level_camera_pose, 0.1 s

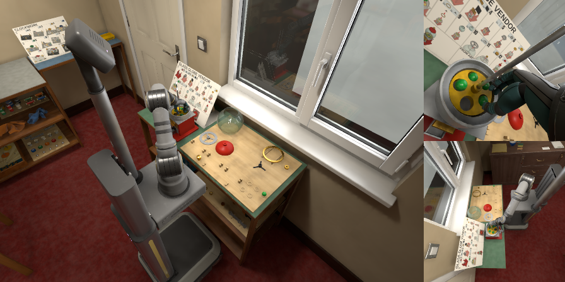R -180 944 1108, 0 100 0, 84 0 55, 27, tips 13 19 104, 20 59 105, 5 60 105. Base. Camera 1920, 0 74 68, 100 0 0
R455736527500600500584500555027t500500500i500500500m500500500 B500500500

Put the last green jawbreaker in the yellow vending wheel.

R463730525500600500583499556033t500497500i500503500m500502500
